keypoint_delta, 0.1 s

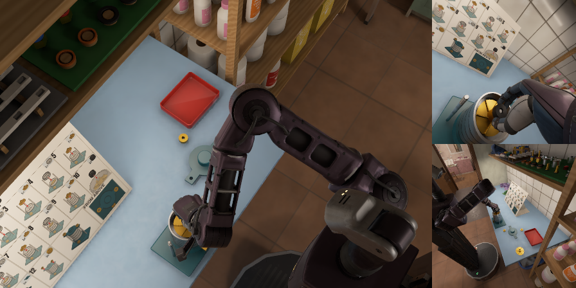R -65 1141 310, 0 100 0, -56 0 83, 23, tips 13 19 104, 20 54 106, 6 55 105, -8 34 56, -18 33 50. Base. Camera 1305, 1 91 41, 100 -1 0

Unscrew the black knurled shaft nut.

R499500500497501518505501480t501510498i499497498m499495498r500500498l500500498 B500500500
